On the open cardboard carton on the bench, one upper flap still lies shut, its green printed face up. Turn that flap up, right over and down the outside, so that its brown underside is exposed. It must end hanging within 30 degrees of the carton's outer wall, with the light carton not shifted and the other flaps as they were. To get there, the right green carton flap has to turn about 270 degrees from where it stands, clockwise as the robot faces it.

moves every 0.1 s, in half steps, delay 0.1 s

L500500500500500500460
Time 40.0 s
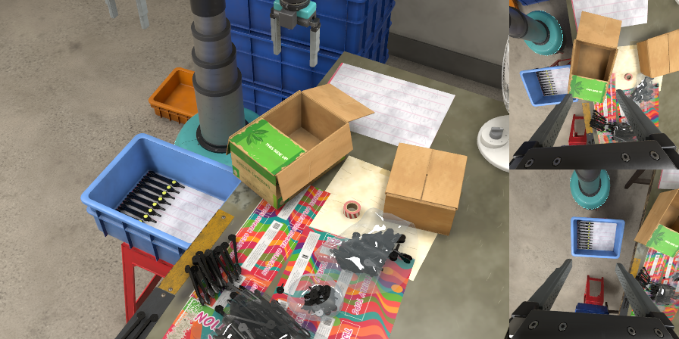C548 R414728574500600500585500448080e375680628 L507738547500600500585500447080e544692601

L499514502499494504460e505496510
L501534504496484511460e515494526
L501546504494476517460
L503552505494472519460
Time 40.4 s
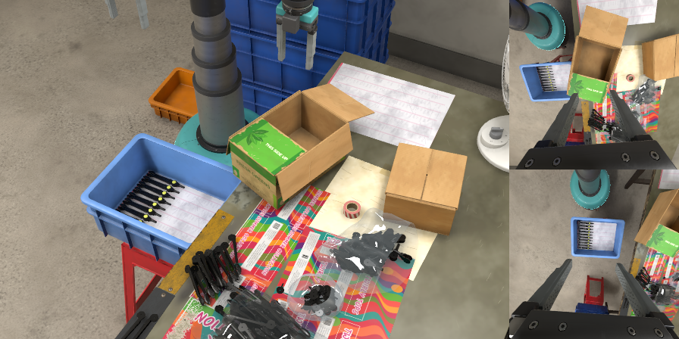C548 R414728574500600500585500448080e375680628 L507743548495600498589504454052e546691604

L502556507493472521460
L502556507493472521461
L502556507496472520500
L503556505496472520500
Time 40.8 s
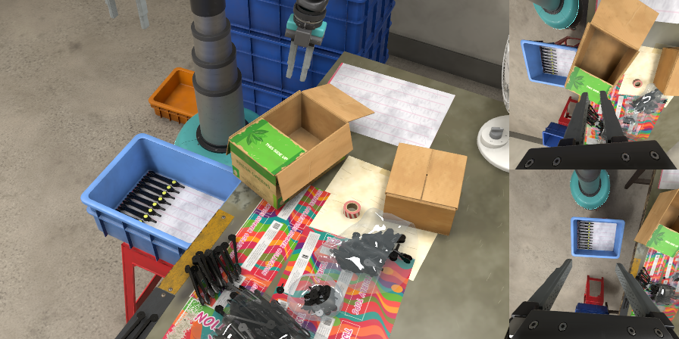C548 R414728574500600500585500448080e375680628 L507755549480598491595517474016e549687613

L501556504493472521500
L503554505493472521500
L503556505494472519500
L503556503494472519500
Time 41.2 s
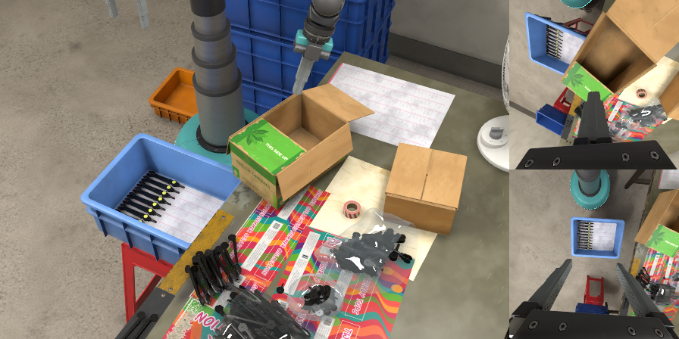C548 R414728574500600500585500448080e375680628 L507767550468593482595531493000e551687618

L503554503493472521500
L504554506493472521500
L504554506494472519500
L503554503494472519500
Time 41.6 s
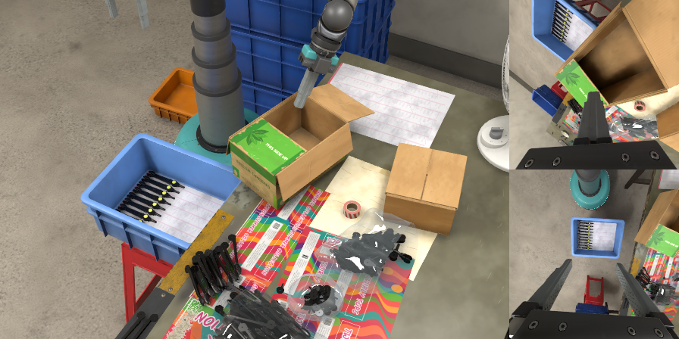C548 R414728574500600500585500448080e375680628 L507780551459586470588546511000e552689621

L503546503495476515500
L504526501496486507500
hold
L500500500500500500500
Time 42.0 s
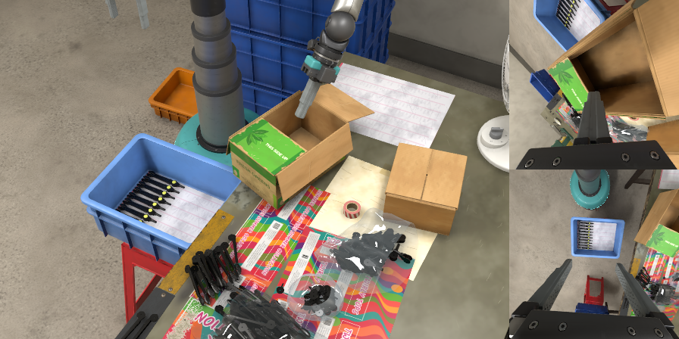C548 R414728574500600500585500448080e375680628 L508787551456581461581554522000e554693621

hold
hold
L491538495
L481576487
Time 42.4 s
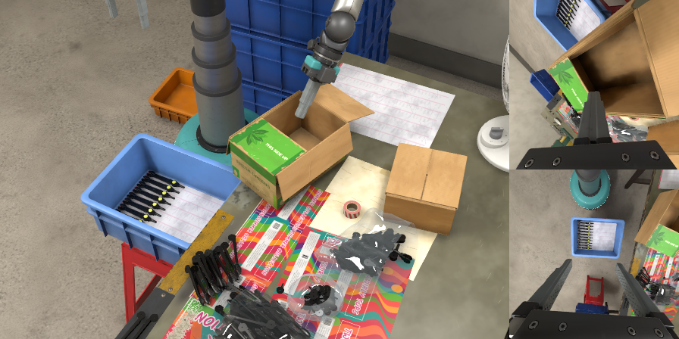C548 R414728574500600500585500448080e375680628 L508788551456581461581554522000e554693621

L466588474
L461578466
L462564468
L471548473500500500500
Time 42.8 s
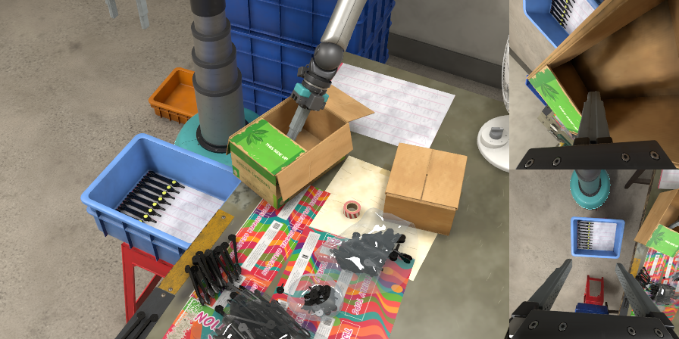C548 R414728574500600500585500448080e375680628 L500806546456581461581554522000e550704608

L484508484
L496464494
L500432500500500500500
L496416499
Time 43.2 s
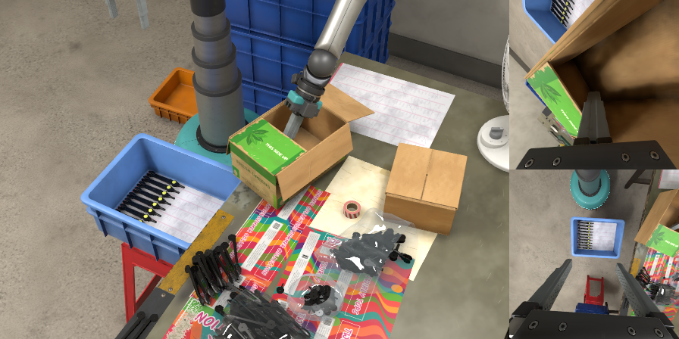C548 R414728574500600500585500448080e375680628 L497804543456581461581554522000e548707603

L489412490
L477418482
L460430470506500496500
L449444458513500487500
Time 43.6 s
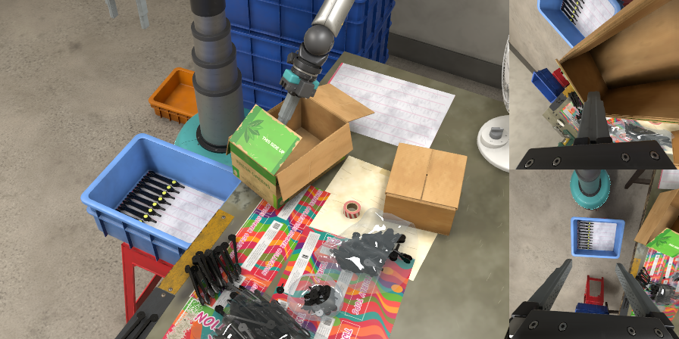C548 R414728574500600500585500448080e375680628 L494786540457582462582553522000e549697608

L443454449516500484500
L442460447516500484500
L438474446516498484500
L437494443516498484500
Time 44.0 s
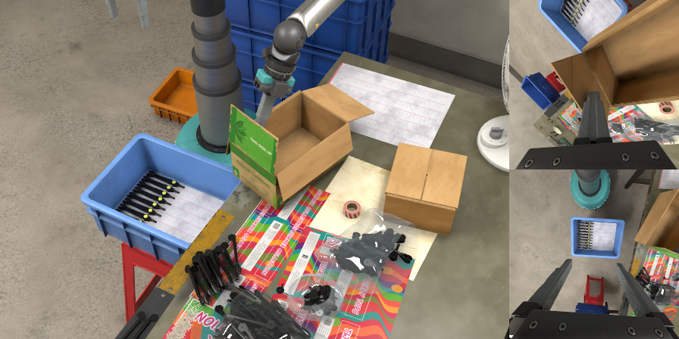C548 R414728574500600500585500448080e375680628 L482776529467590471587541527000e545706599

L436518445516500484500e409584419
L439538450515500482500e396564425
L447556457515500482500
L458572467515500482500
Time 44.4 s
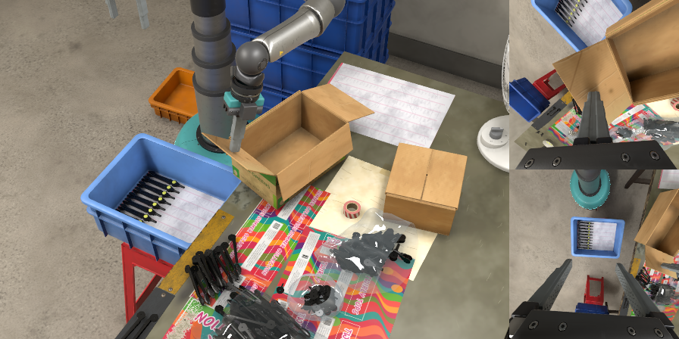C548 R414728574500600500585500448080e375680628 L468780517479596482591526532000e526725582

L473584478515502482500
L487590489514502484500
L503592503514500484500
L518588515512500483500
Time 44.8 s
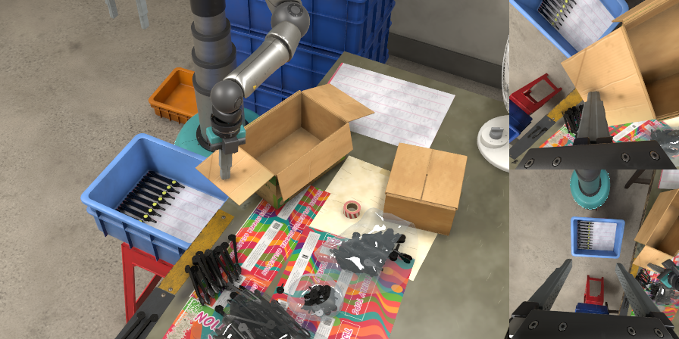C548 R414728574500600500585500448080e375680628 L463798513491599494594510533000e506733574

L535580528512500483500
L544568538514500484500
L540546537515500482500
L531526527514500484500
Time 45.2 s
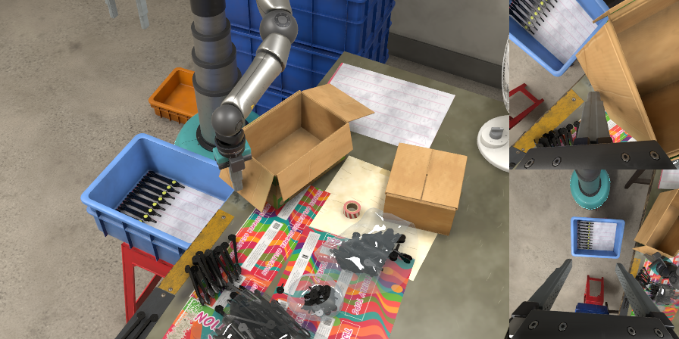C548 R414728574500600500585500448080e375680628 L470815519504600504594494533000e499739575

L516510516509500491500
hold
L502500501
hold
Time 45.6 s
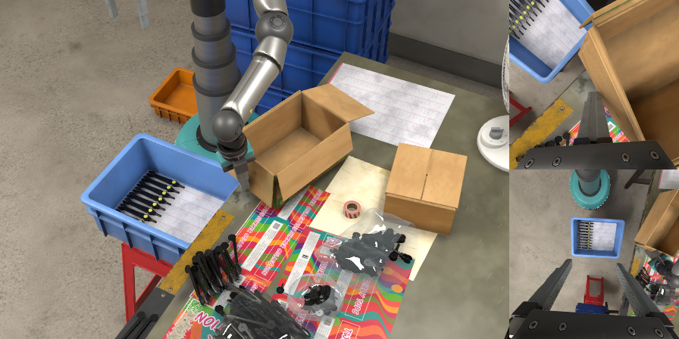C548 R414728574500600500585500448080e375680628 L473817522510599510594487533000e496740575

L497496497
L484480486
L469458473500500500540
L463434466500500500540
L464416469500500500540
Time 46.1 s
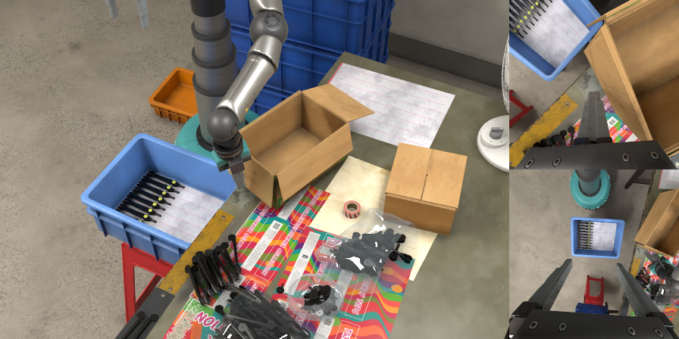C548 R414728574500600500585500448080e375680628 L470812519510599509594487533000e491737573

L470406475500500500540
L477404480500500500540
L484410486500500500540
L492424493500500500540
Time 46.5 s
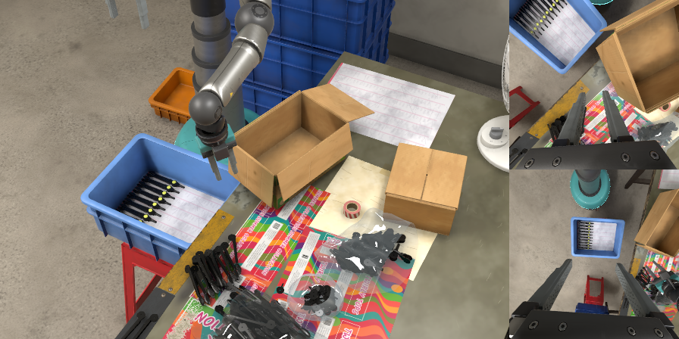C548 R414728574500600500585500448080e375680628 L463792513510599509594487533035e485728569

L497456497500500500536
hold
hold
hold
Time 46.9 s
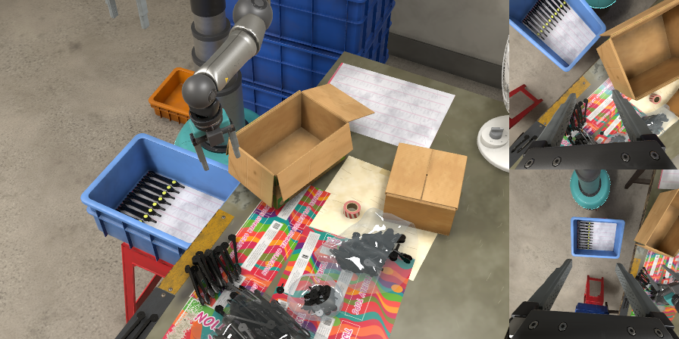C548 R414728574500600500585500448080e375680628 L462782512510599509594487533071e484723568

hold
hold
hold
hold
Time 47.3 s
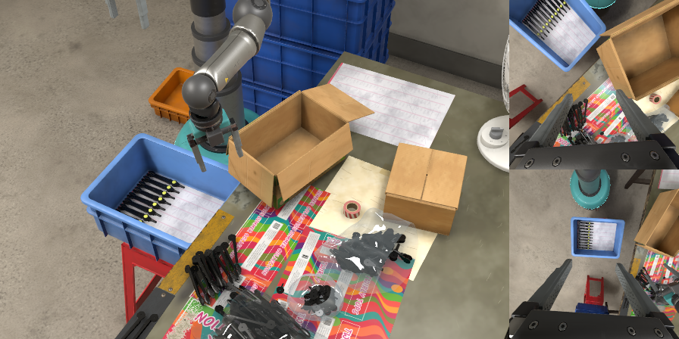C548 R414728574500600500585500448080e375680628 L462782512510599509594487533080e484723568

hold
hold
hold
hold
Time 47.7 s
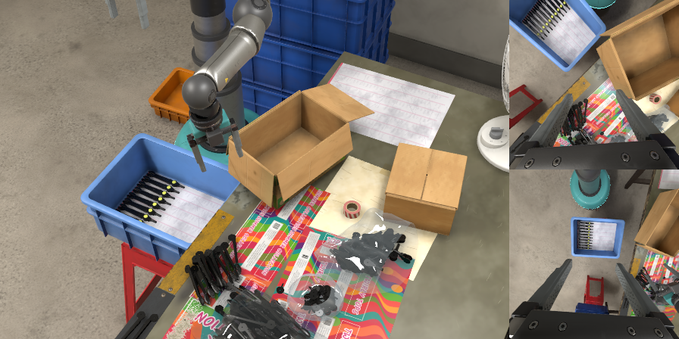C548 R414728574500600500585500448080e375680628 L462782512510599509594487533080e484723568

done
